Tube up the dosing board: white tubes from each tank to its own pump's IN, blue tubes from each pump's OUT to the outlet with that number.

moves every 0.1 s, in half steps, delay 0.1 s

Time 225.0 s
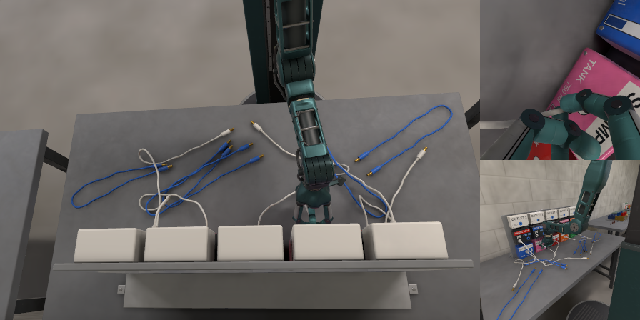C570 R518750284498577436498436423015t500529606i508505644m492505645e510688373

hold
hold
hold
Ri498499503m502499503
Ri512507508m488507508
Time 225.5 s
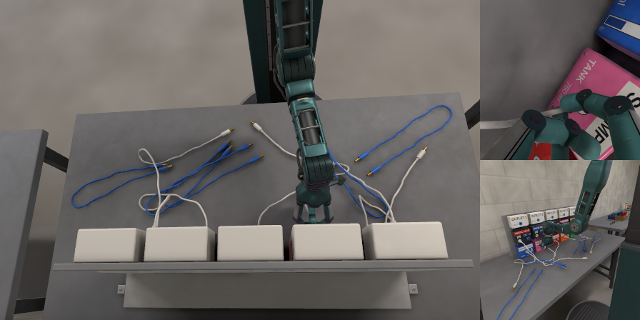C570 R518750284498577436498436423016t500529606i509505646m492505646e510688373

Rm488507506
hold
hold
hold
R498502500
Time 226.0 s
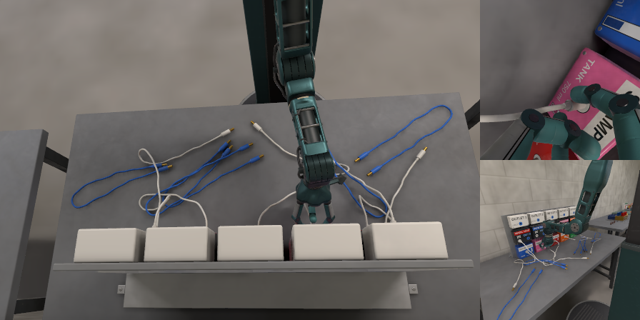C570 R519749285498577436498436423034t500529606i520511652m480512652e510688373

hold
hold
hold
R500486510
R501470524
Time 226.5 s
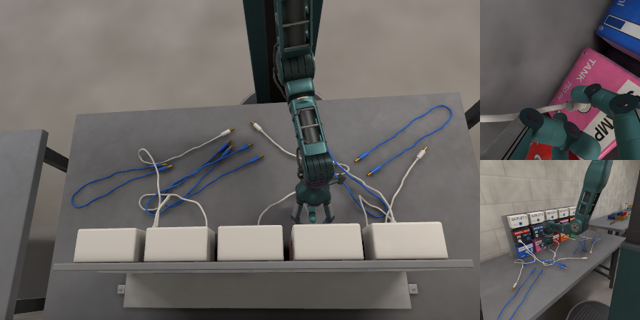C570 R518748285498577436498436423034t500529606i520511652m480512652e509689374

R496456542500506498500
R490450555497518496500
R478448569497534494500
R470448581499548492500
R462452591498560490500
